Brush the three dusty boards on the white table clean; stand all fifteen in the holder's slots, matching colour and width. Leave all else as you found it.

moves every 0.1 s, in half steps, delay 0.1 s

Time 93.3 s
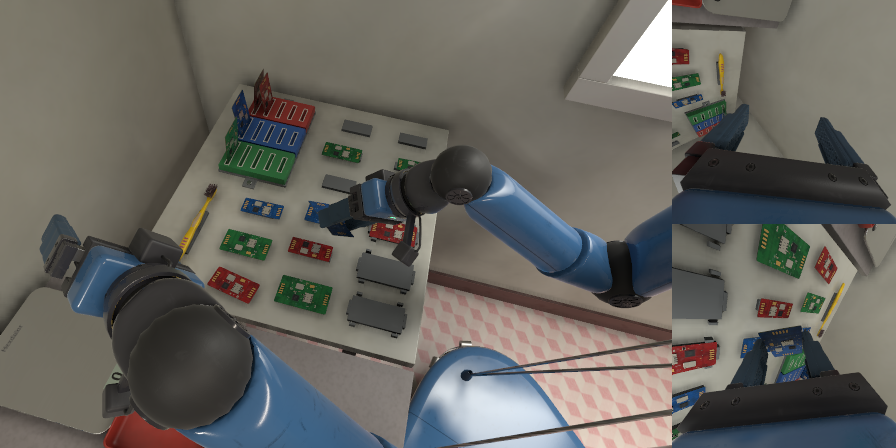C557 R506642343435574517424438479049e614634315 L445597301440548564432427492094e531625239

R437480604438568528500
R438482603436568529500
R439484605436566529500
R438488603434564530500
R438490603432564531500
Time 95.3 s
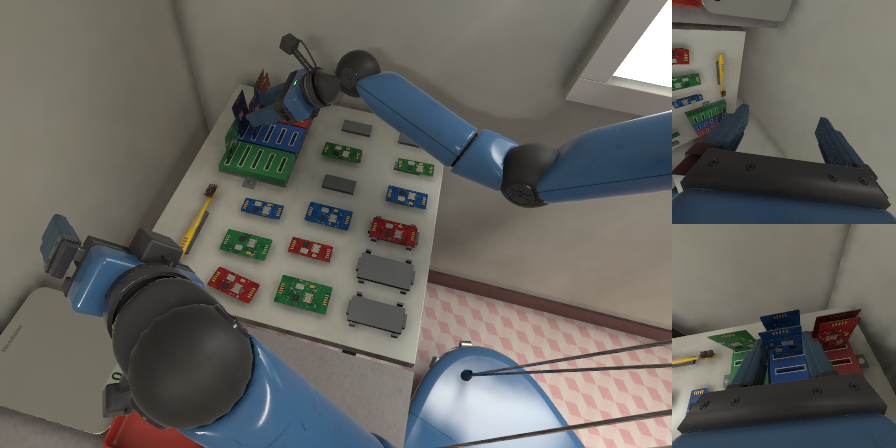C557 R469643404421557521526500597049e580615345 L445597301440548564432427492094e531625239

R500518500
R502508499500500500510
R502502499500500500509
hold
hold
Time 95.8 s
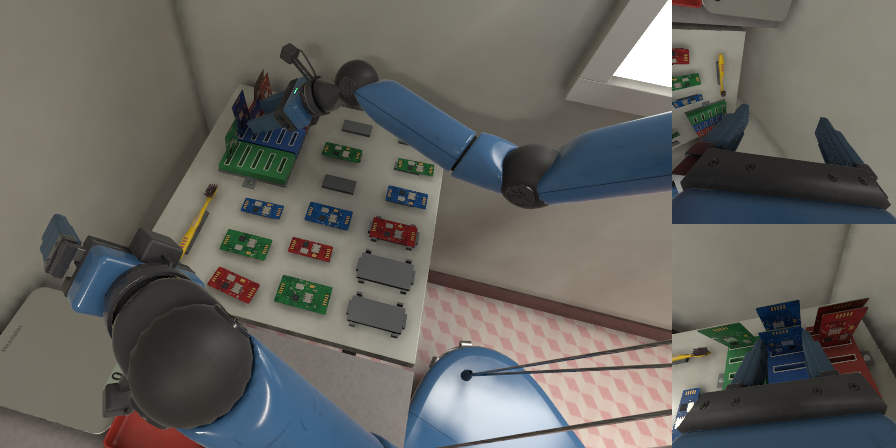C557 R469647404421557521526500597053e580615345 L445597301440548564432427492094e531625239

hold
hold
R500498500
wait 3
R518486495
R536476487503498498500
R540476473513490495500
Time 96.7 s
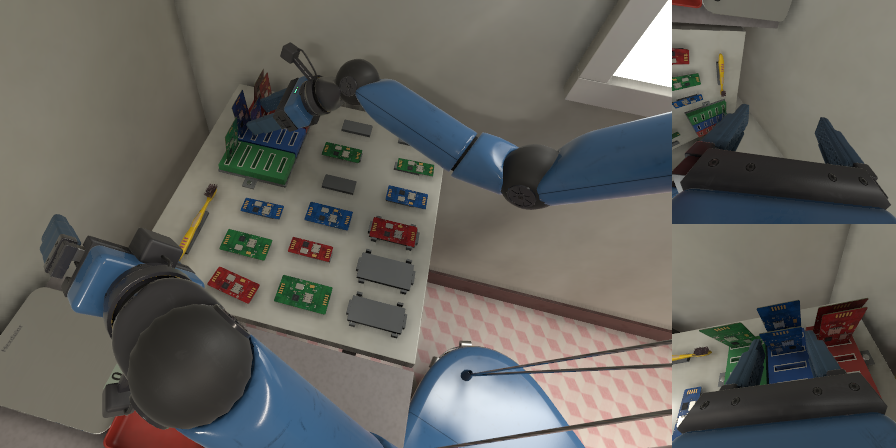C557 R470646404421557521526500597058e581616344 L445597301440548564432427492094e531625239

R537482459526480490500
R530494435546464479500
R527504416562450472505
R526508403570440470500
R529508397574434468500
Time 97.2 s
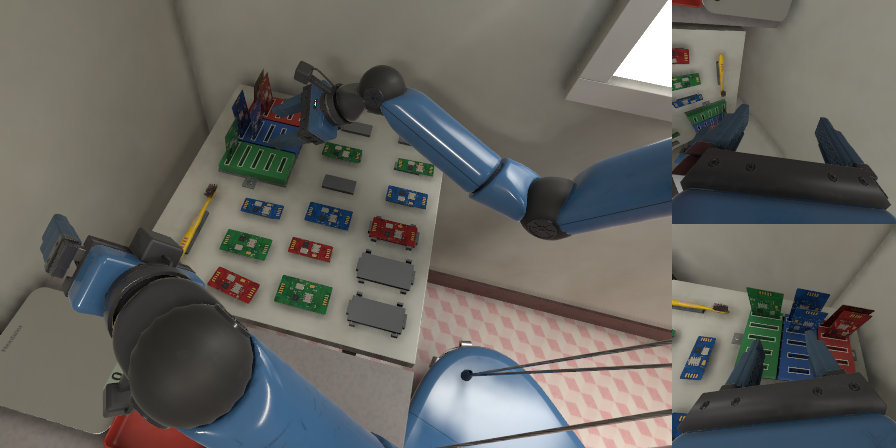C557 R480643390424561521498465594058e590624335 L445597301440548564432427492094e531625239

R531506396573432466500
R529508397571430467500
R529508397569428468500
R529508397568426469500
R529508397566424470500
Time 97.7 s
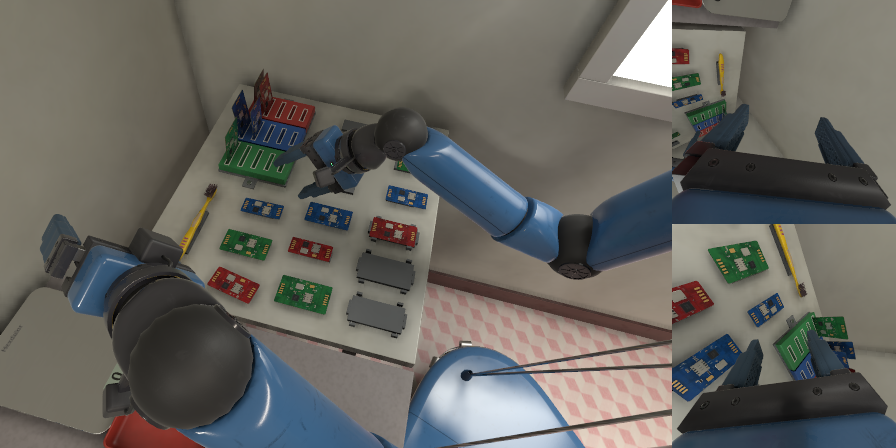C557 R489645361430569519437429530063e600630322 L445597301440548564432427492094e531625239

R529508397565424468500
R531508396563422469500
R529508397561422470500
R529508397560420471500
R528508402556420473500
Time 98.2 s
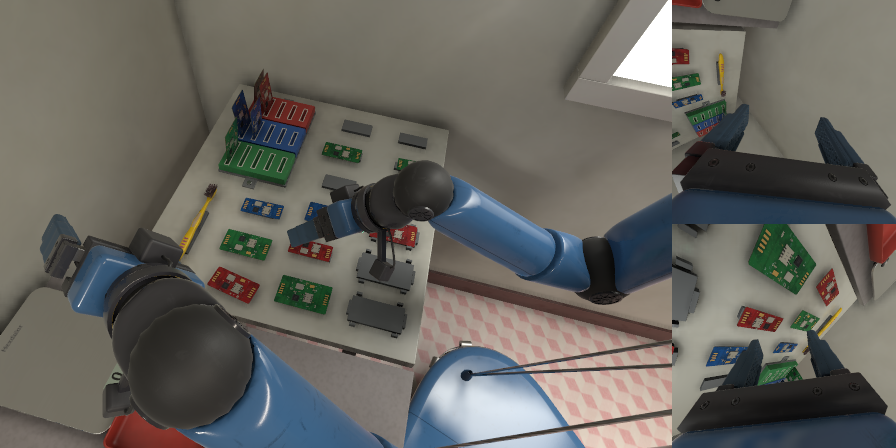C557 R497647333439577517432459440063e607632314 L445597301440548564432427492094e531625239

R522512419545432477500
R513518440534450483500
R503520464519470489500
R497516486506486494500
R496508497502494499500
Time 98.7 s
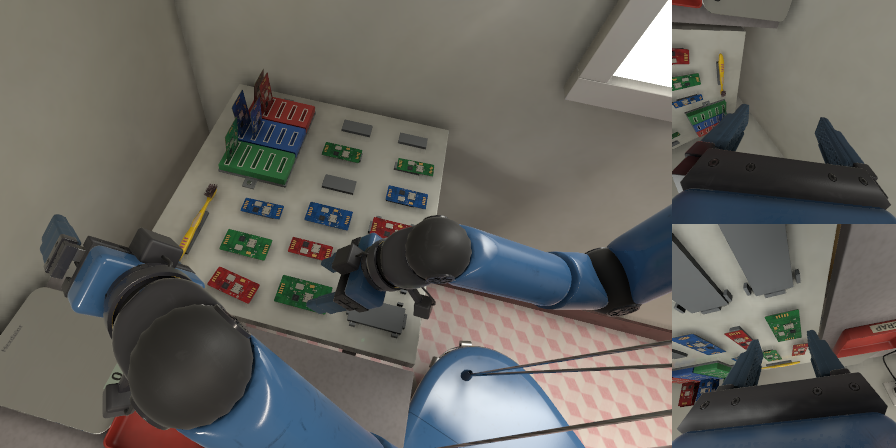C557 R502651314445582515473499404063e609633311 L445597301440548564432427492094e531625239

hold
hold
hold
R492514502
R484528504
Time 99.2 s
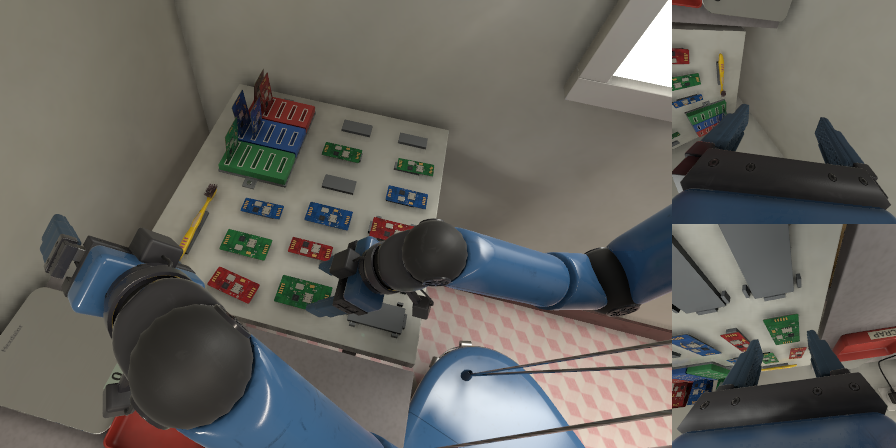C557 R501653313444582514475500403063e608633311 L445597301440548564432427492094e531625239

R482534505
R484532504
R490520503
R496506500
hold
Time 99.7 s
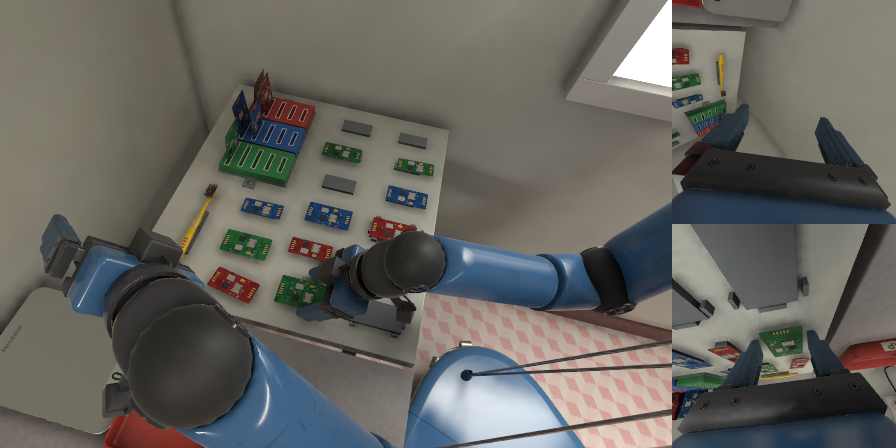C557 R498660314445582514475500403063e607633311 L445597301440548564432427492094e531625239

R500500500
R500500500500500500480
hold
hold
hold
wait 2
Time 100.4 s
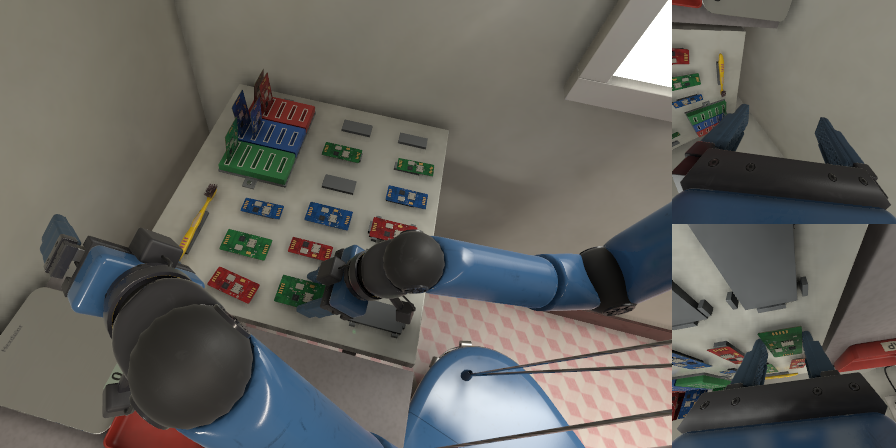C557 R497660314444582514475500403050e607633311 L445597301440548564432427492094e531625239

hold
R500498500500500500492
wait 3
R501482502
R500466504497504502500
R493464516490516506500
R485470531480532509500
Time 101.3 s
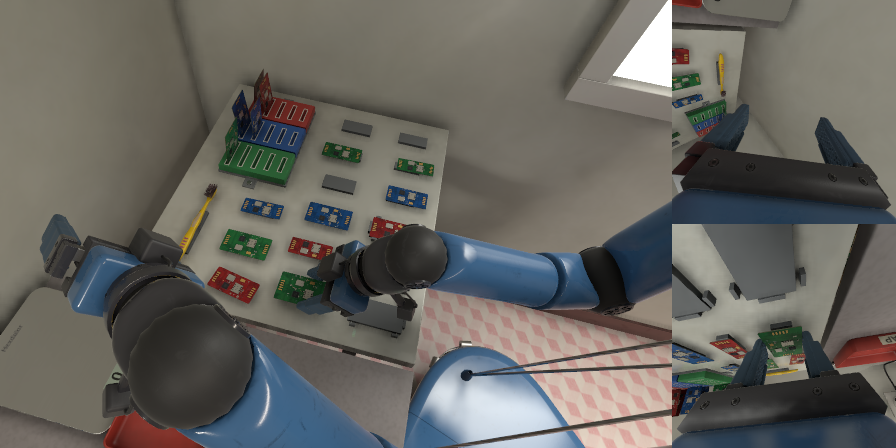C557 R497656315444582514474499403049e606632311 L445597301440548564432427492094e531625239

R475476550466552517500
R467480569453568522500
R464480579444576527500
R463480582440580529500
R463478582439578530500
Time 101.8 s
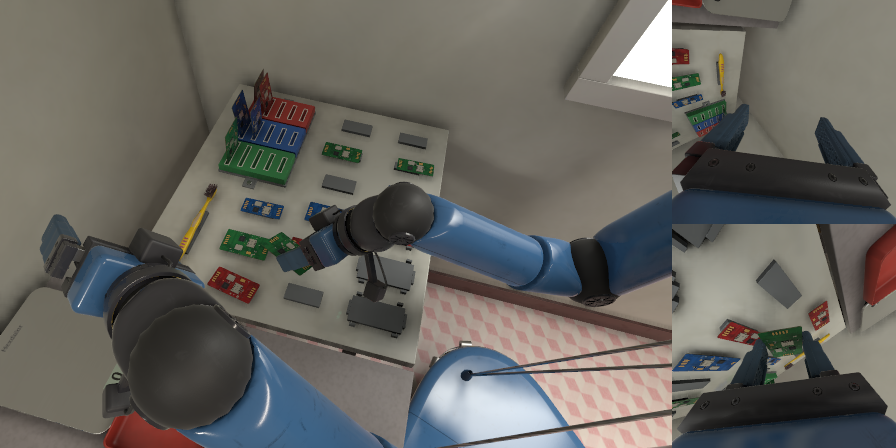C557 R490650330439578515434461436049e601631314 L445597301440548564432427492094e531625239

R463478582436578529500
R463478582434576530500
R463478582434574530500
R463478582431572529500
R463478582430572530500
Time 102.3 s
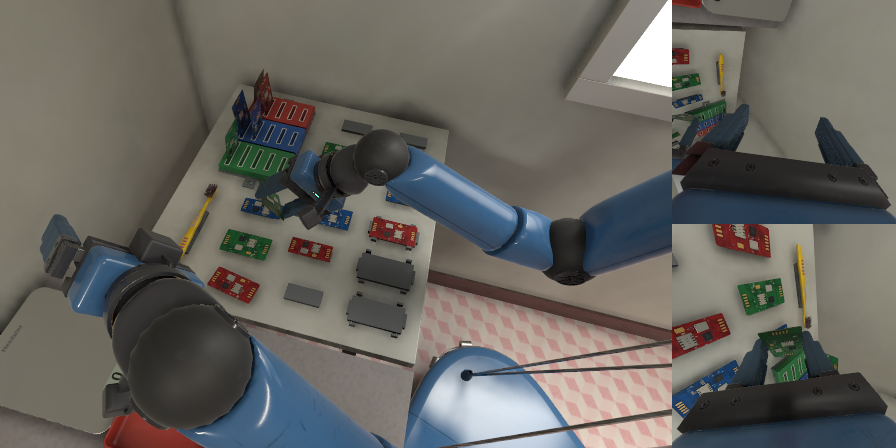C557 R480644353431570518435429526049e593628321 L445597301440548564432427492094e531625239

R463478582428570531500
R463478582426568532500
R465478581426566532500
R468480578430562530500
R473490563441550526500
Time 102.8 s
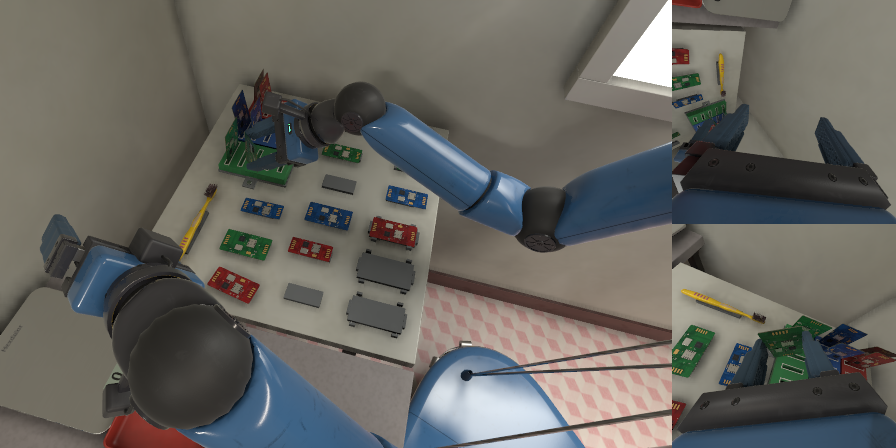C557 R469638376424562519494464593049e584622332 L445597301440548564432427492094e531625239

R480500546456536520500
R489512525476520511500
R496516509490508503500
R501514502
R502506499
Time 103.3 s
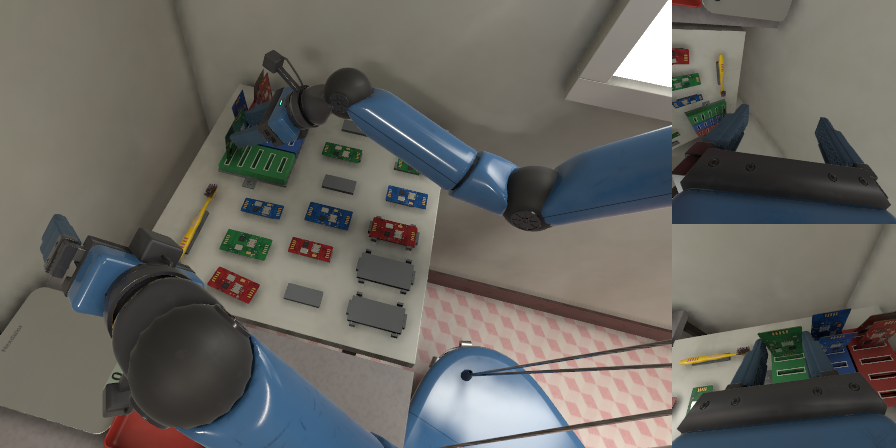C557 R464639386421558521525500597049e580618337 L445597301440548564432427492094e531625239

R501504497
hold
R500500500
hold
R500500500
R499510498
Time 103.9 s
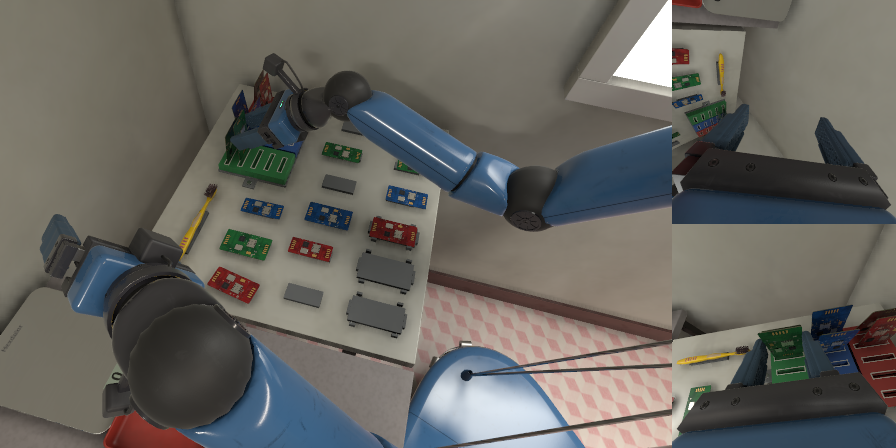C557 R464640386421558521525500597049e580618337 L445597301440548564432427492094e531625239

R499522498
R500528500
R500528500499500503500
R500520500
R502510499500500500510
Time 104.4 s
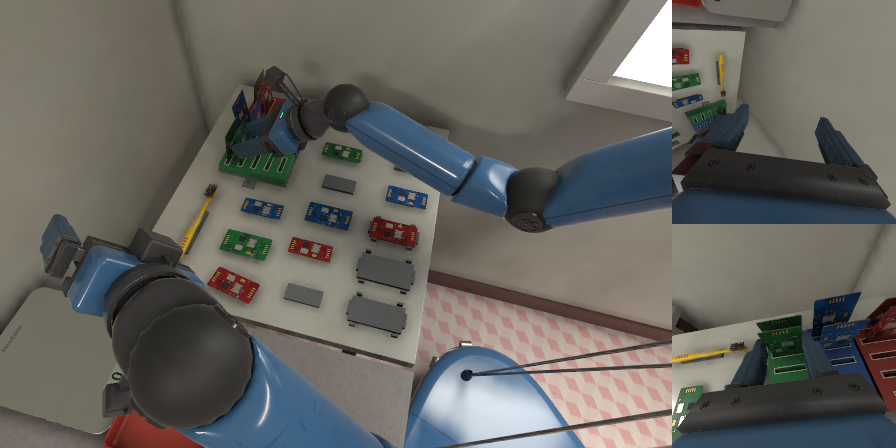C557 R464647386421557520525500597049e581619336 L445597301440548564432427492094e531625239

R500502500502500499509
hold
R500498500500500500500
hold
hold
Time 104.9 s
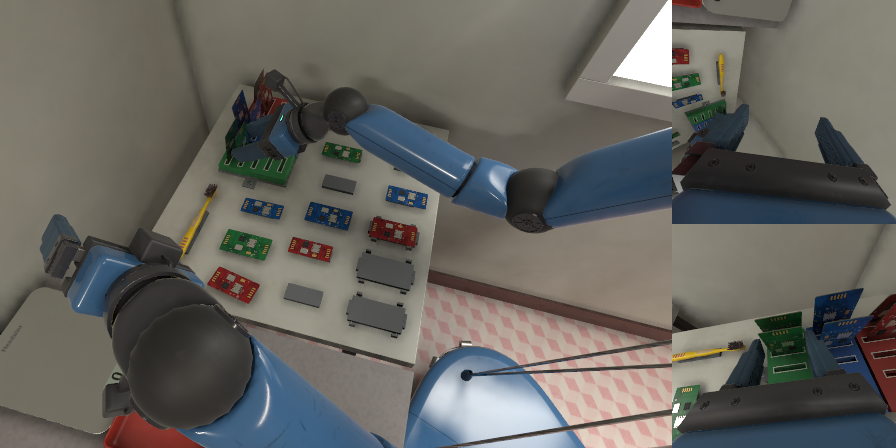C557 R464647386421557521525500597058e581619336 L445597301440548564432427492094e531625239

hold
hold
R519486494
R537476489502498499500
R549476484513490495500
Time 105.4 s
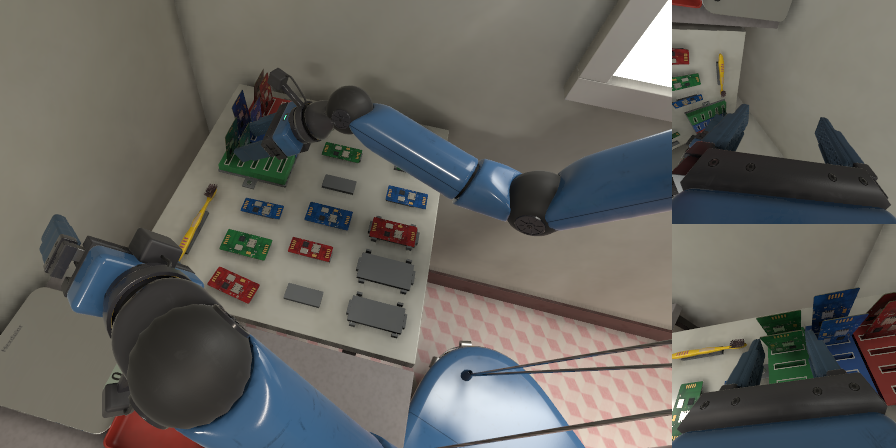C557 R466646385421557521525500597058e582620336 L445597301440548564432427492094e531625239

R554482477526480490500
R562494468544464480500
R570504461562450472500
R575508458570440470500
R580508455574434468500
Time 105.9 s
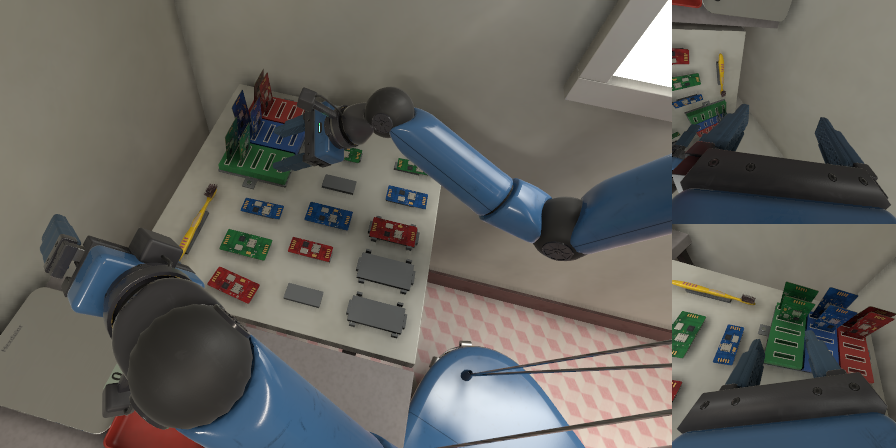C557 R484643377424562520491460591058e594627329 L445597301440548564432427492094e531625239

R584506453574430468500
R583508452574428468500
R581508453572428469500
R581508453569426468500
R582508454568424469500
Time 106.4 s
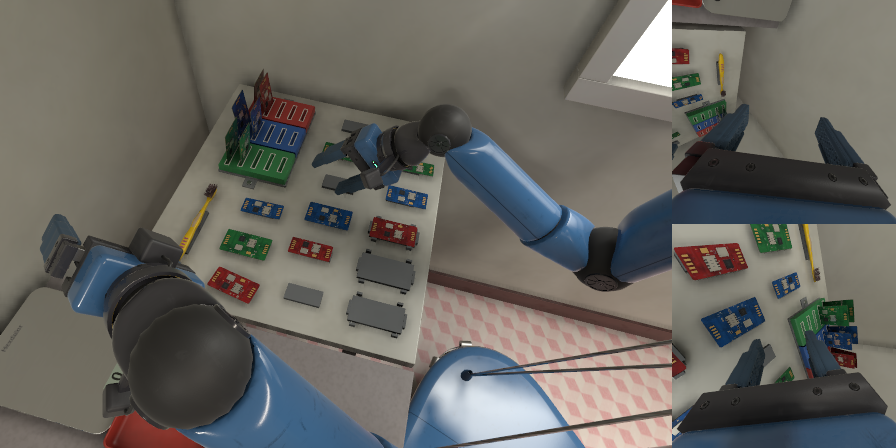C557 R506645365431570518433429521058e611633320 L445597301440548564432427492094e531625239

R584508453566424470500
R584508453564422471500
R581508453563420469500
R581508453561418470500
R579510456558420472500
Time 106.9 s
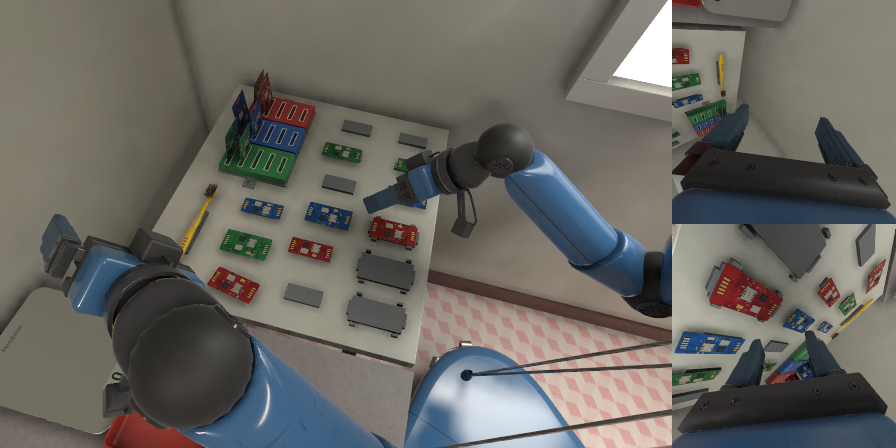C557 R529647352439578516436464432058e628634311 L445597301440548564432427492094e531625239

R563514465547432478500
R543518474534448483500
R521520484519470489500
R505516493509486495500
R499510498
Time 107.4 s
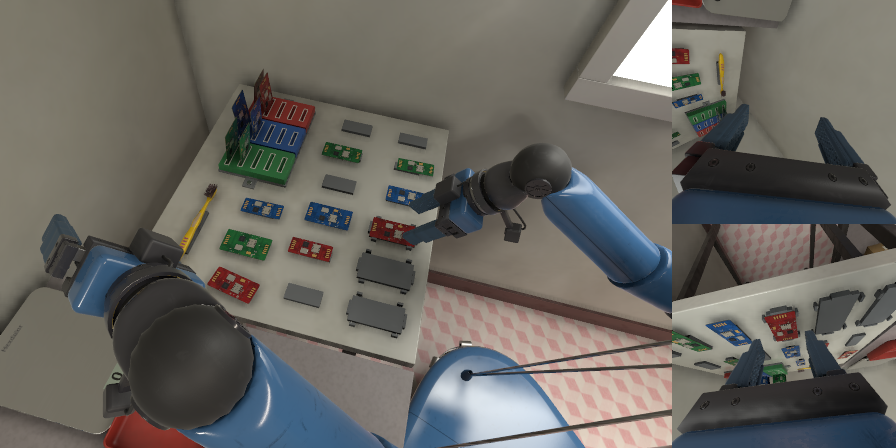C557 R542651345444582515474499403058e641633304 L445597301440548564432427492094e531625239

hold
hold
hold
R492512502
R485528506
R482534505
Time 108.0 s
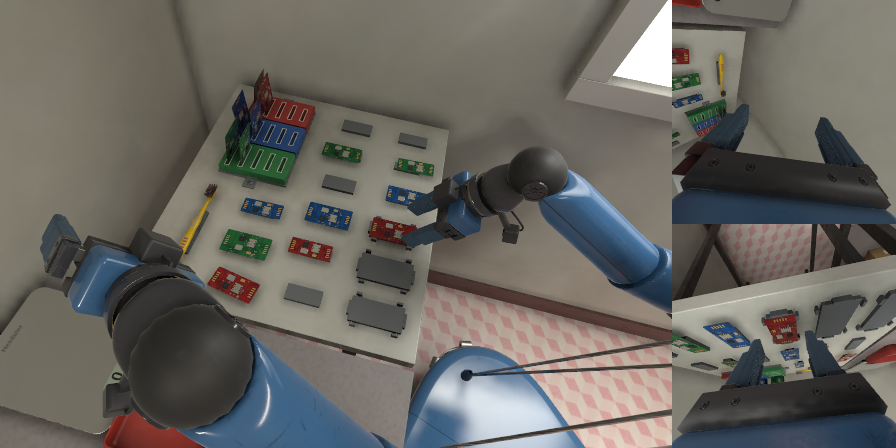C557 R541653345444582514475500403058e642633304 L445597301440548564432427492094e531625239

R484532504
R490520503
R497508502
hold
hold
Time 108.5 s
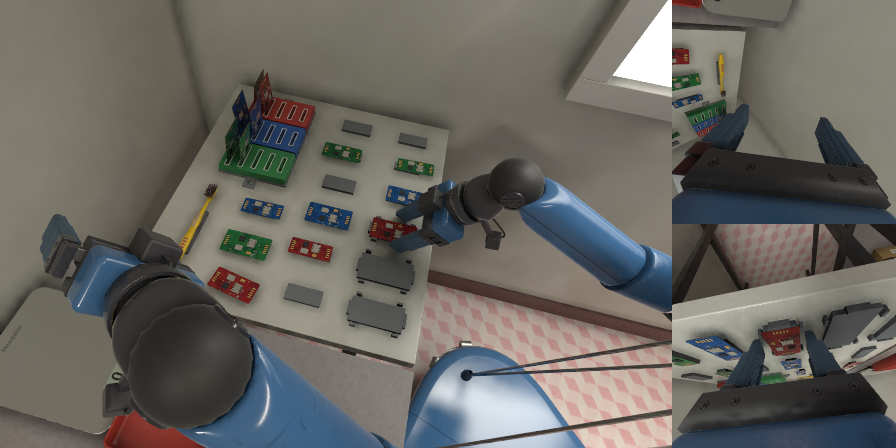C557 R538660346444582514475500403058e640633305 L445597301440548564432427492094e531625239

R500500500500500500479
hold
hold
hold
hold
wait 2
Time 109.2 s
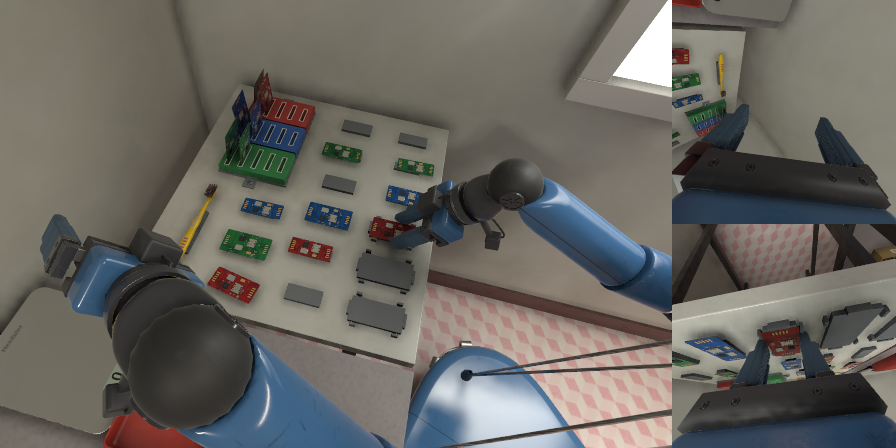C557 R538660346444582514475500403043e640633305 L445597301440548564432427492094e531625239

R500498500500500500492
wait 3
R500482500
R497466504498504501500
R488466516489516504500
R476470531478532510500
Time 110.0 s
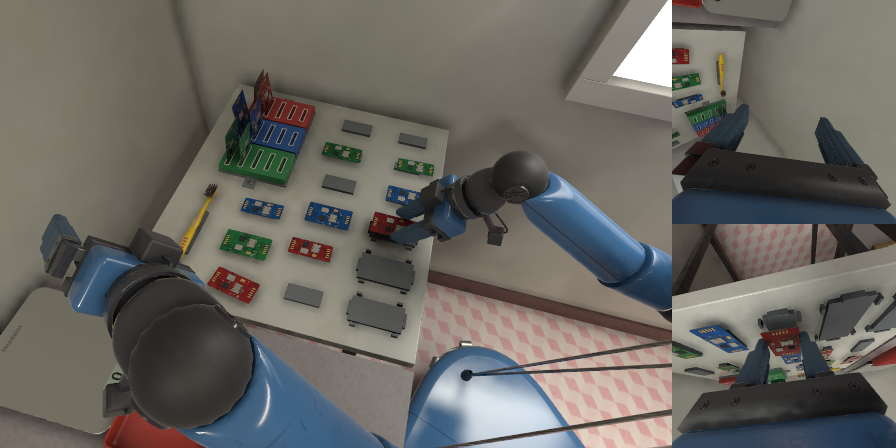C557 R537655347444581515472498404043e639633306 L445597301440548564432427492094e531625239

R458476553465552515500
R444480572453568522500
R437482581446576526500
R435480584440580529500
R436480586439580530500
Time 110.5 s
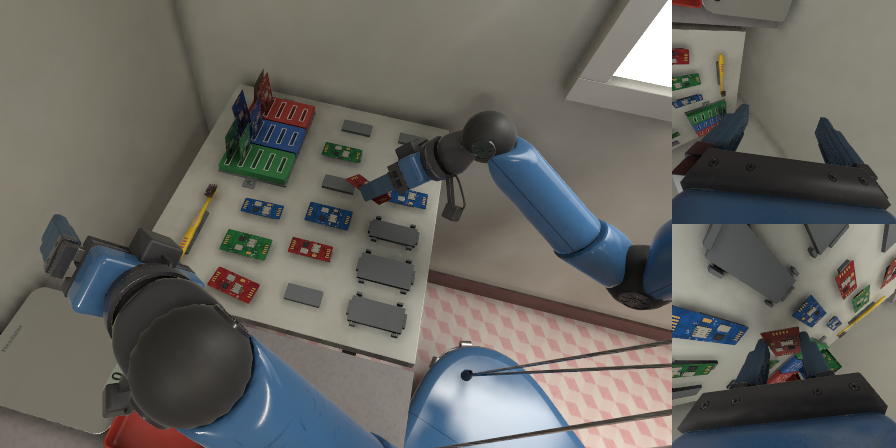C557 R523649364438577516430455444043e623634313 L445597301440548564432427492094e531625239

R436480586436578529500
R435478584434576530500
R435478584434574530500
R435480584432572531500
R435480584431572532500
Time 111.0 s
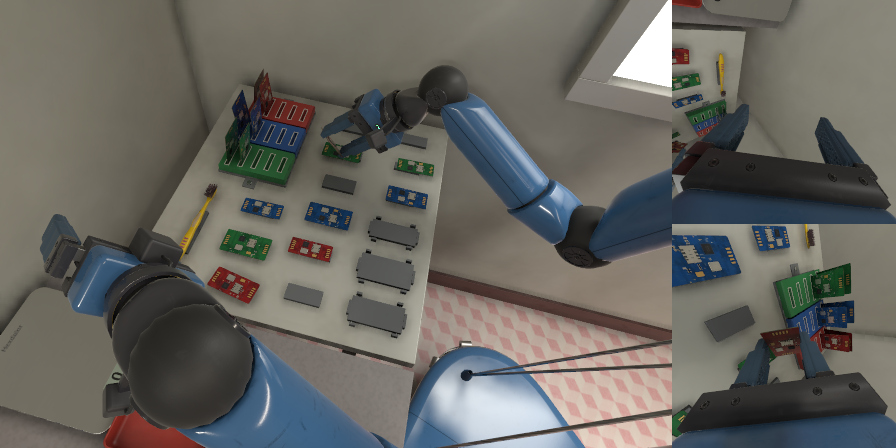C557 R505644388430569518439429535043e605631328 L445597301440548564432427492094e531625239

R436480586428570531500
R435480584426568532500
R437480583426566532500
R439480580428562531500
R449490565441550526500
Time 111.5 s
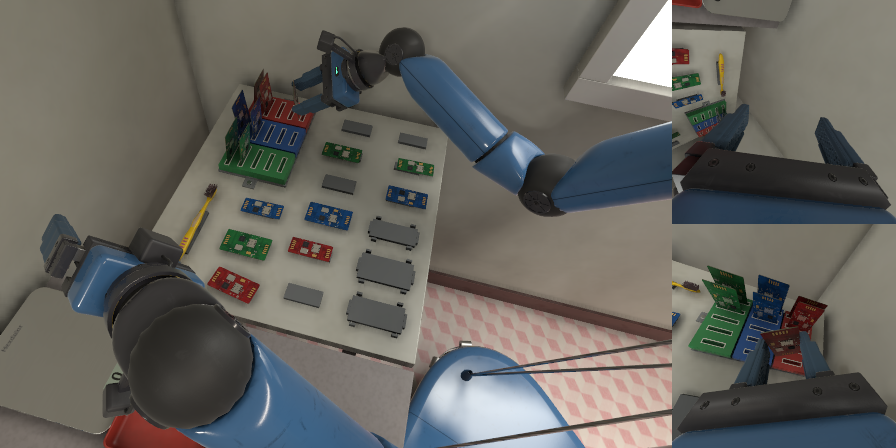C557 R487638412423561519501470595043e590620345 L445597301440548564432427492094e531625239

R464502545458536519500
R480514525475520512500
R491518509489508504500
R498516501
hold
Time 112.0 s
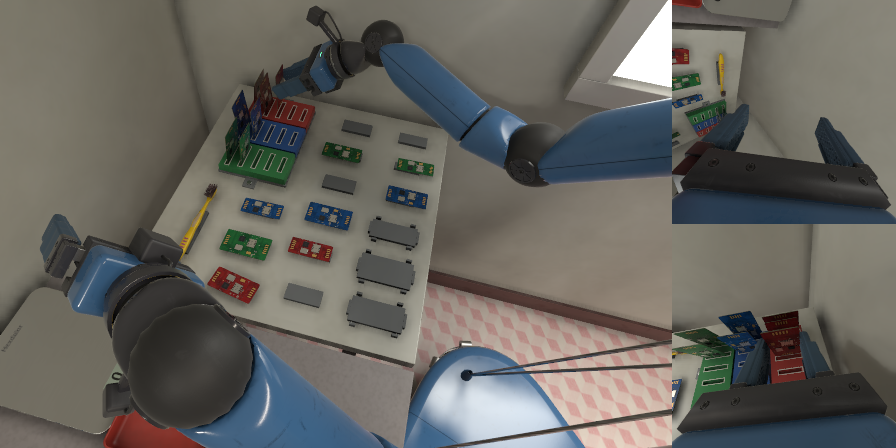C557 R480641421421558520525500597043e583613353 L445597301440548564432427492094e531625239

R501502497
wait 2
R500500500
R500502500
R500512500
R499524498500502500500
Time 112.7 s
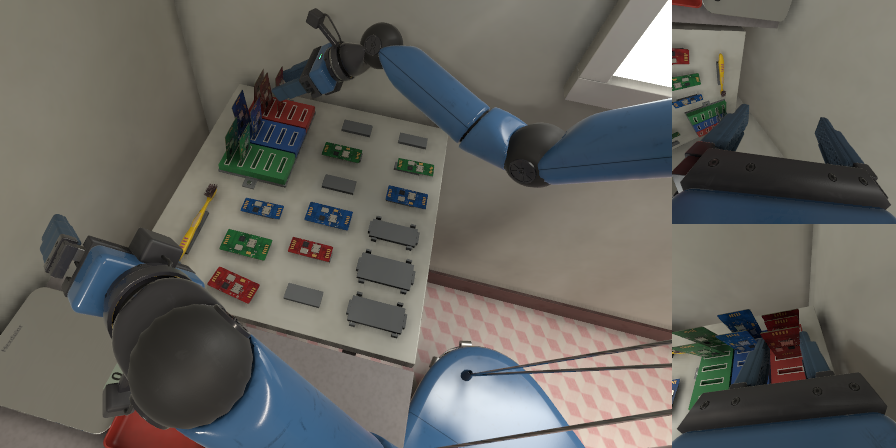C557 R480641421421558520525500597043e583613353 L445597301440548564432427492094e531625239

R499528498
R500528500
R502520499
R502510499500500500510
R500502500500500500509
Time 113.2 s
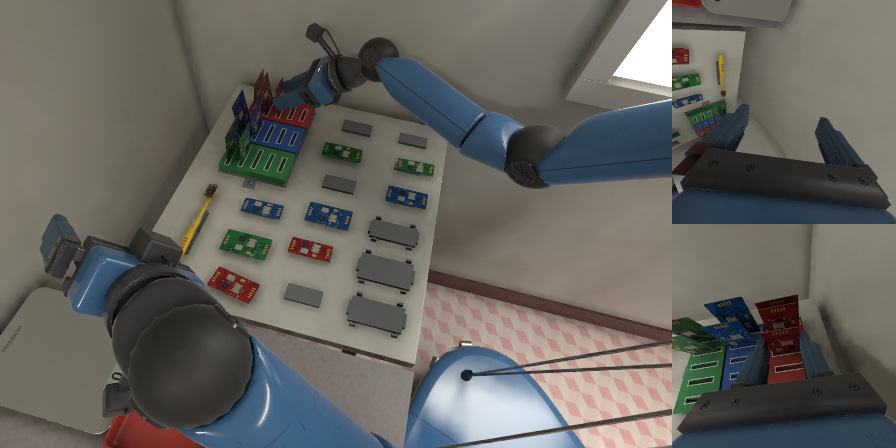C557 R479648421421558521526500597043e584613353 L445597301440548564432427492094e531625239

hold
hold
hold
hold
hold
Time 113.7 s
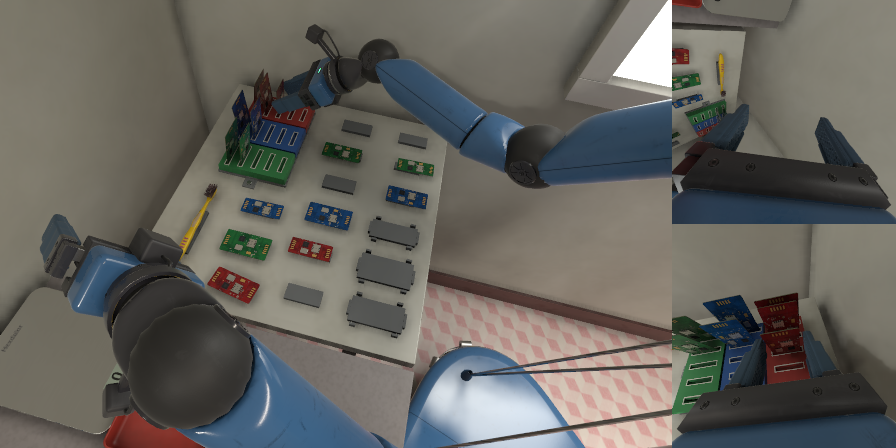C557 R479648421421558521526500597052e583613353 L445597301440548564432427492094e531625239

hold
R519486494
R536474487503498498500
R540476478513490495500
R535484469526478490500
R531494453544462480500
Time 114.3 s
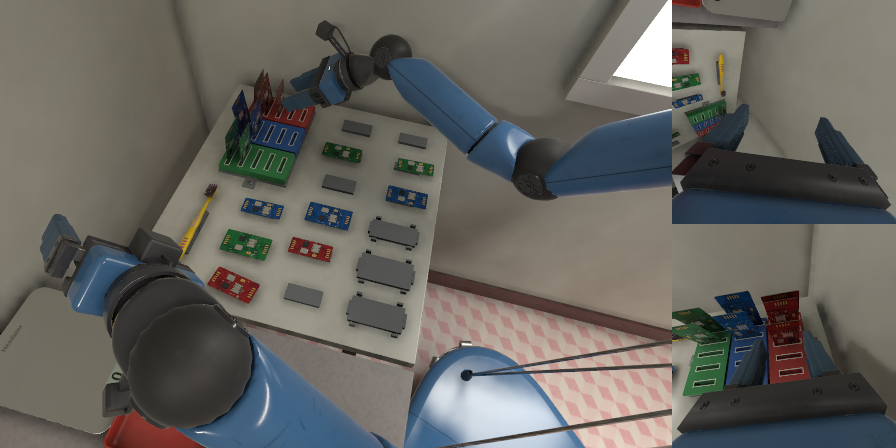C557 R485644418421558521523495597052e588618349 L445597301440548564432427492094e531625239

R527502437561450473505
R526506428570440470500
R527506425572434469500
R529506424572432469500
R531506423572430469500
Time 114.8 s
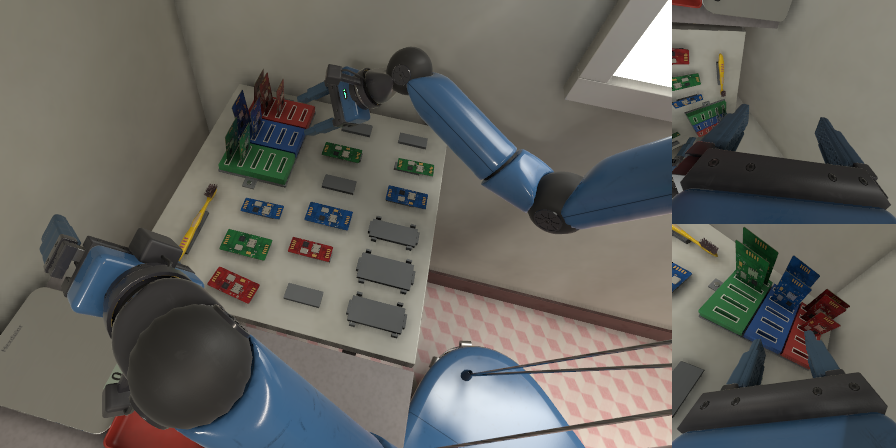C557 R494644401427565519470443577057e595625338 L445597301440548564432427492094e531625239

R531506423570428470500
R529506424568426469500
R529506424566426470500
R529504424566424470500
R529506424564422471500
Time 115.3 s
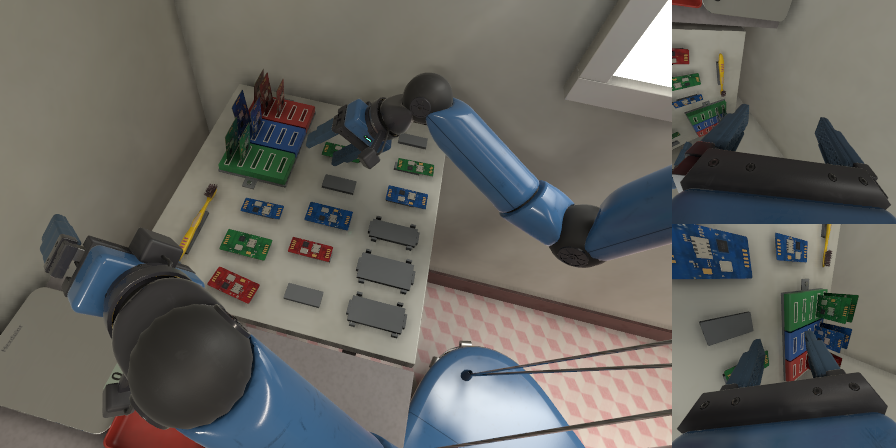C557 R502646380434573518425434493057e603630327 L445597301440548564432427492094e531625239

R529506424561420470500
R529506424560420471500
R528506427556420473500
R522512440546432479500
R511518457532448484500
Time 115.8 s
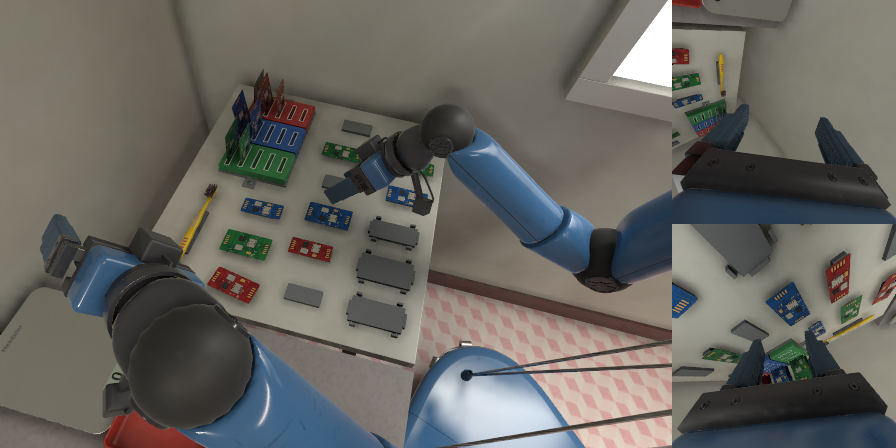C557 R511648359442580515452481415057e611633319 L445597301440548564432427492094e531625239

R503518476519470489500
R497514490509488495500
R496508497
hold
hold
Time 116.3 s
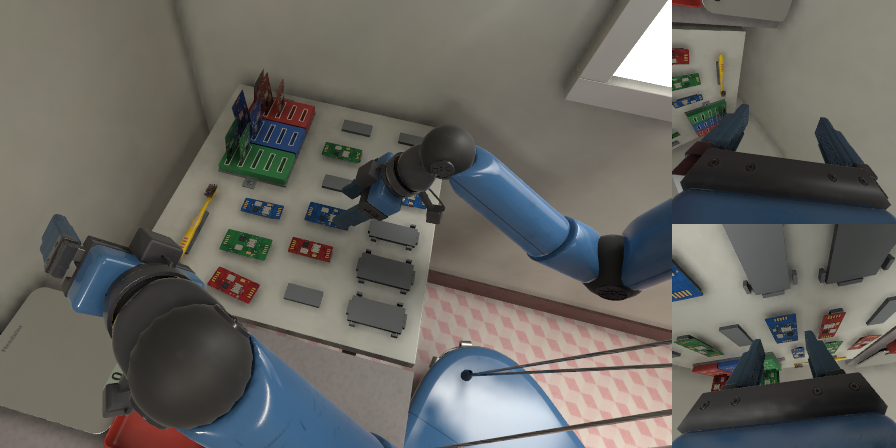C557 R512652353445582515475500403057e613633317 L445597301440548564432427492094e531625239

hold
hold
R492514502
R486528503
R481534504
R484532504
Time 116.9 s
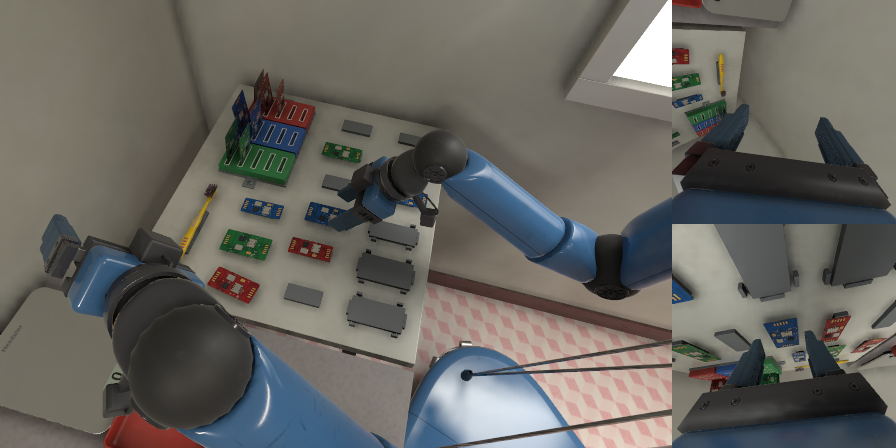C557 R510656354445582515475500403057e613633317 L445597301440548564432427492094e531625239

R490522503
hold
hold
R500500500500500500480
hold
hold
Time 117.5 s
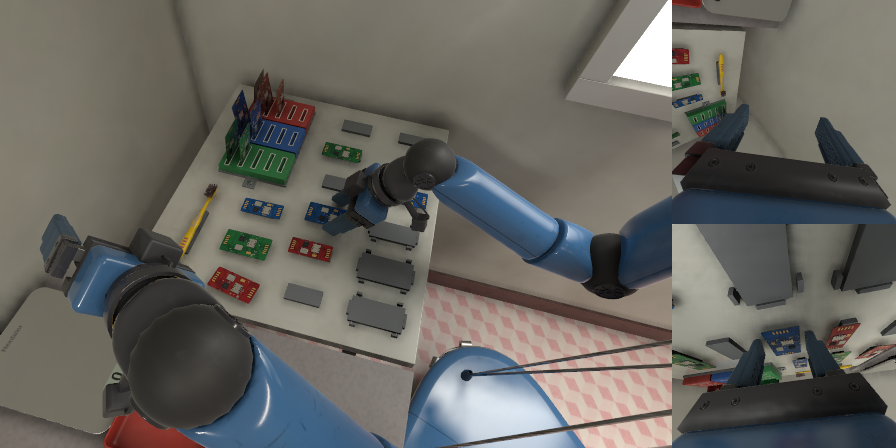C557 R508660354445582515475500403057e612633317 L445597301440548564432427492094e531625239

hold
hold
hold
hold
hold
hold
